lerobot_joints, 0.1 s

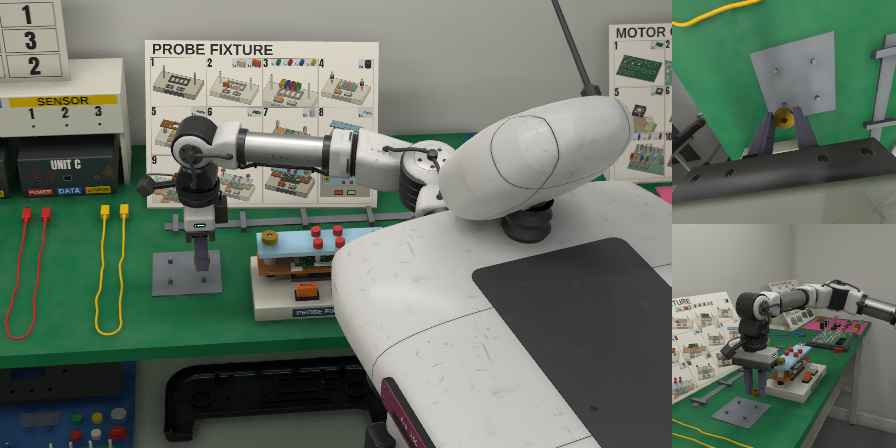R joints 22 103 -91 85 -77 90 -13, 773 202 56, 0 0 -100, 97 -26 0, 26. Torso joints 508. Camera -642 568 1205, 74 -32 -60, -37 -93 3
{"j1.pos": 22.5, "j2.pos": 103.4, "j3.pos": -91.2, "j4.pos": 85.3, "j5.pos": -76.5, "j6.pos": 90.1, "j7.pos": -12.5, "grip.pos": 24, "t1.pos": 508.3}

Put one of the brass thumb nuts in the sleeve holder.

{"j1.pos": 22.5, "j2.pos": 102.5, "j3.pos": -92.0, "j4.pos": 85.6, "j5.pos": -77.4, "j6.pos": 89.2, "j7.pos": -12.5, "grip.pos": 21, "t1.pos": 508.3}
